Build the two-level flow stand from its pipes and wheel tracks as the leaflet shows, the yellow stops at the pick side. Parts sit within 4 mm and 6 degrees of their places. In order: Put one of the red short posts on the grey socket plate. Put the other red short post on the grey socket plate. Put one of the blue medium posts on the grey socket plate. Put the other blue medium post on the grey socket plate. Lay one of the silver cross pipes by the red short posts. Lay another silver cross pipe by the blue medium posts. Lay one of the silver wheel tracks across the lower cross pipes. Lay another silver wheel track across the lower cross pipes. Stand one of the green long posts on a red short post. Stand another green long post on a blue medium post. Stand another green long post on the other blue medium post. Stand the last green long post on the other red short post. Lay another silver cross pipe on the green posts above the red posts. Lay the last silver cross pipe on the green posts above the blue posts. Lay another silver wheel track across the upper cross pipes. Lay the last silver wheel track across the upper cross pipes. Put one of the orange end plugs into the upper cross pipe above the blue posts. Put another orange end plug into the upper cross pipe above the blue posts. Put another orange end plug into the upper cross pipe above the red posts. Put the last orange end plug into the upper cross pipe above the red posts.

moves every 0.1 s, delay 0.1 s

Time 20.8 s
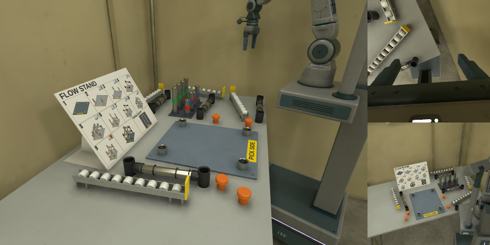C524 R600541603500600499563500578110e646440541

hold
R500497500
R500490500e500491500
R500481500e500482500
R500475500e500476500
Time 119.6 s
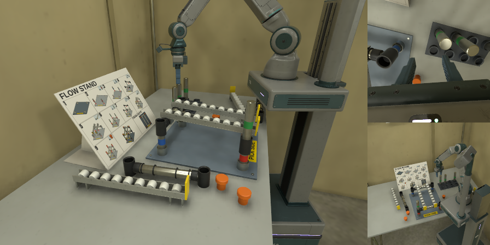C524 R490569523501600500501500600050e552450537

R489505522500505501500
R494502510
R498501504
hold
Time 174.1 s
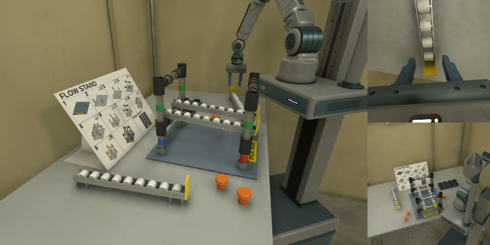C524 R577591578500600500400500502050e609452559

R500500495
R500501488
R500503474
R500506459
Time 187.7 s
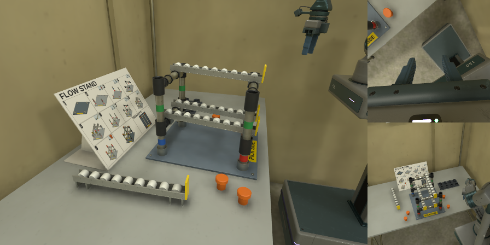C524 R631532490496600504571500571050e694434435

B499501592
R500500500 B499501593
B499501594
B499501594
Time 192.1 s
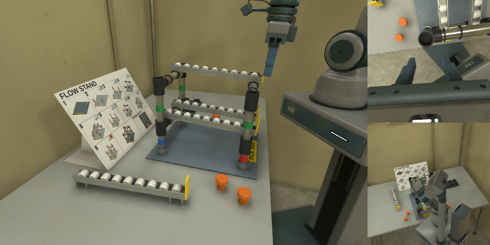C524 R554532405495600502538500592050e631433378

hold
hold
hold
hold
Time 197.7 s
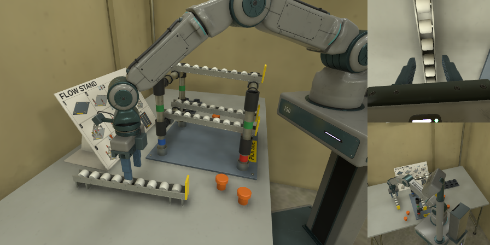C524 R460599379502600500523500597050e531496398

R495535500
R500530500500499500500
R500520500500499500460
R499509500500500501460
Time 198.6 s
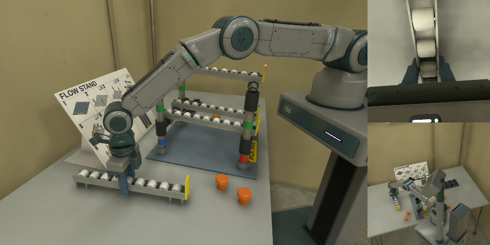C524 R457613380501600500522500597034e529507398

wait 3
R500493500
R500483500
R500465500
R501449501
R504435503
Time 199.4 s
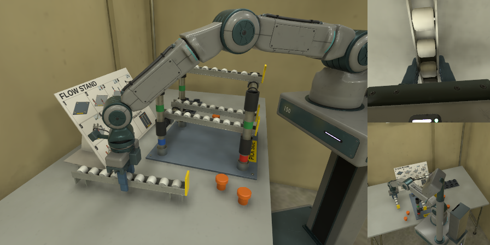C524 R457605380501600500522500597034e531498398

R508430506
R514429510500501500500
R519431515
R526434520500501500500
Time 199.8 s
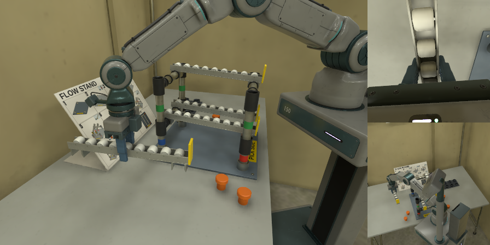C524 R461578382500600500523500597034e538475401

R532437524500501500500
R538443527501501501500
R542449531501501501500
R547455535501502500500
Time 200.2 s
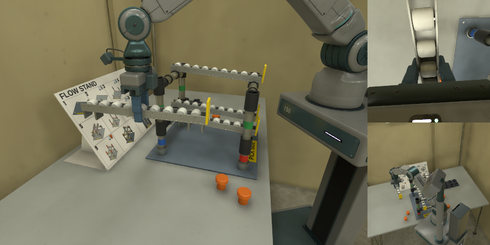C524 R474554392499600500524500597034e554452407

R550460537500502500500
R552464538
R553466538500501501500
R553467539501502501500
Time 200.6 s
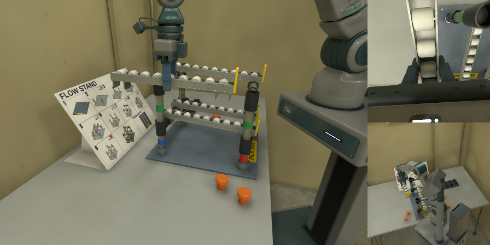C524 R494539406498600500526500597034e575435415

R554467539
R554468539501502500500
R554468539
R554469540500502501500
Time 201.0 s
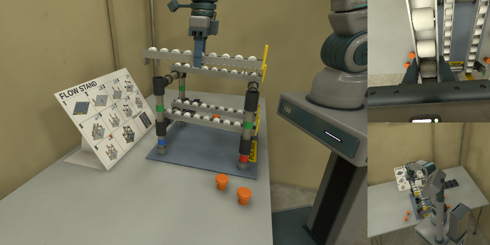C524 R515526421496600501528500596034e599425420

R553470539500502501500
R550474537
R544480532501501500500
R532490523501501500500
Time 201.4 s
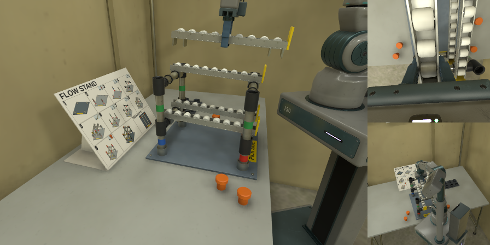C524 R536515436494600501530501595034e622423422

R519498514
R508502507
hold
hold
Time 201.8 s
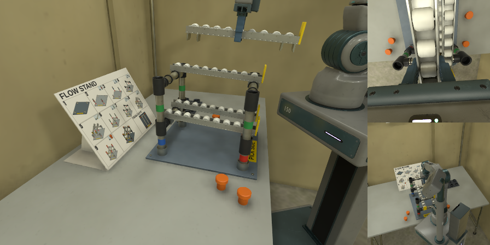C524 R543514441494600502531500595034e627423422

hold
R494502498
R485507496
R471515492
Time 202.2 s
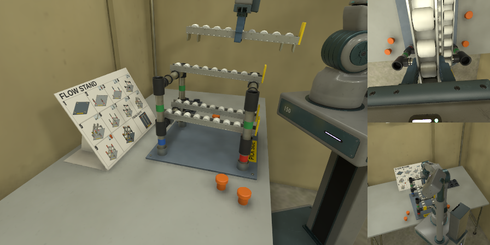C524 R542515440494600502531500595034e624423422

R460524488
R453535486
R454543486500500500500
R467544490
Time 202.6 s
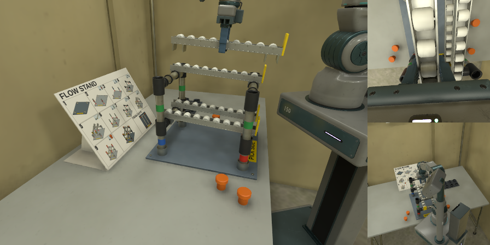C524 R526526436494600502531500595034e602425422

R482540494
R494530498
R499523499
R500520500
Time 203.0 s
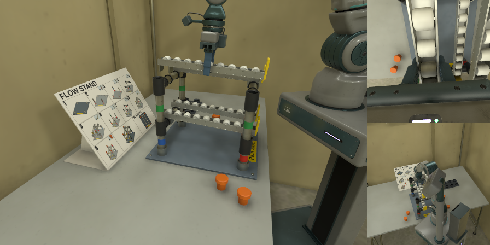C524 R519541434494600502531500595034e590428422

R500521500
R500518501
R501513500
R501505500
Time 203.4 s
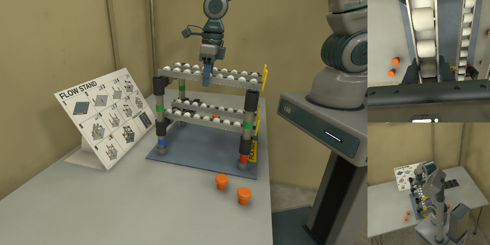C524 R519550434494600502531500595034e585430422

R501503500
hold
hold
hold
R500504500500500500516
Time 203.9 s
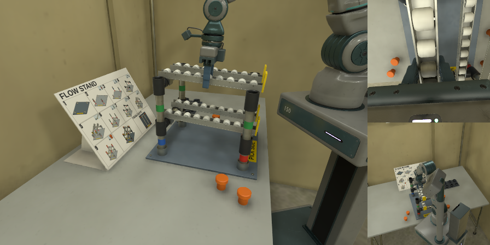C524 R519550434494600502531500595034e585430422

hold
hold
hold
R501495500
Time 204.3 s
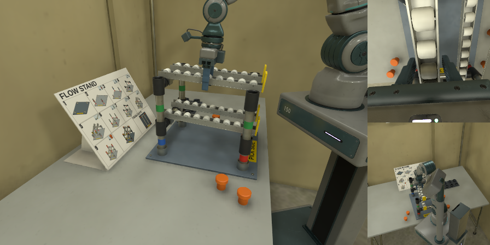C524 R519551434494600502531500595050e584430422

R500488500
R500476500
R500464500
R502461494500498500500
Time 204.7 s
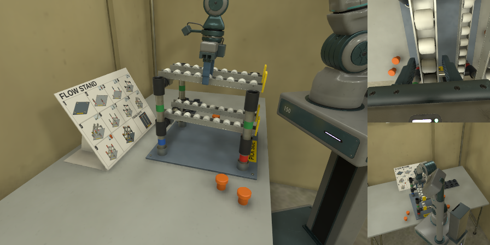C524 R519542434494600502531500595050e590428422

R503466482500495499500
R506482465500490498512
R507498449500485498500
R510513438500481498500
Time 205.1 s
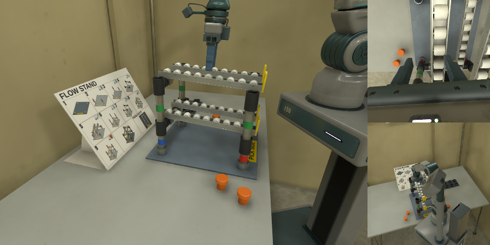C524 R521534422496600501519500598062e597426420

R511523434500480498500
R511534438500481497500
R509545445500483498500
R507555455499486498500
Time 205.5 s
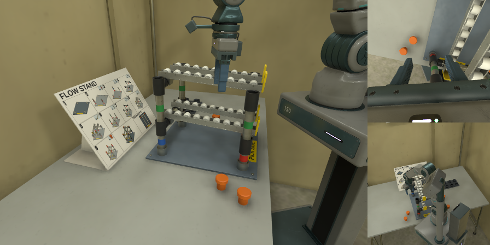C524 R525546397499600501492499600062e589429413

R505562464499490499500
R503568474499493499500
R503571483500495500500
R502569490500497500500
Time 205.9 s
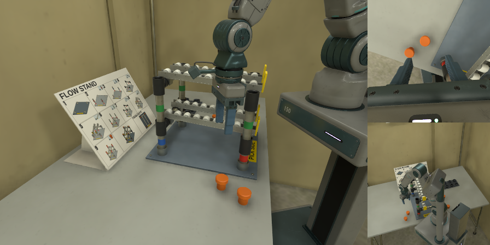C524 R526573385500600501481500598062e570439404

R501563496
R499551499499499500500
R499535501
R500519501
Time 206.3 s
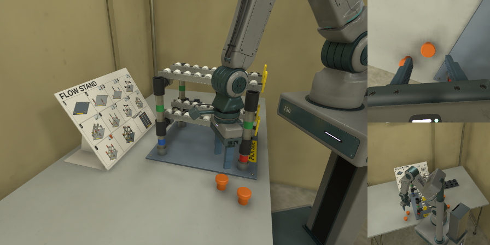C524 R527594384501600500479500598062e556453397

hold
R500501500
hold
hold
R501507500
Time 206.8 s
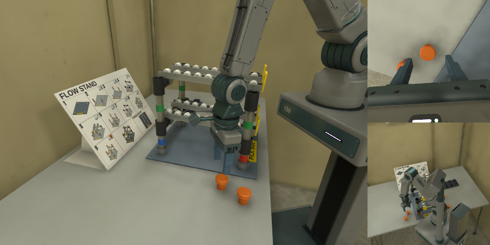C524 R527595384500600500479500598062e555454397

R502515499
R502527499
R501532499
R501529500
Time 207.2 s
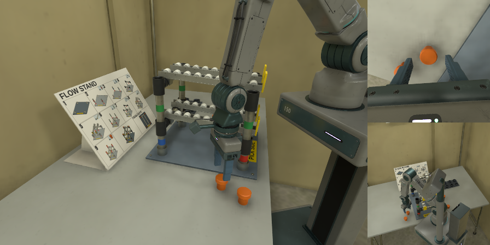C524 R527605384501600500479500598062e549461394

R500519500
R500509500500500500500
hold
hold
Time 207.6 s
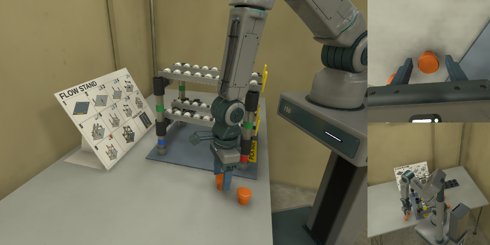C524 R528610384501600500479500598062e547465393

R500500500500500500460
R500500500500500500460
R500500500500500500460
R500500500500500500490
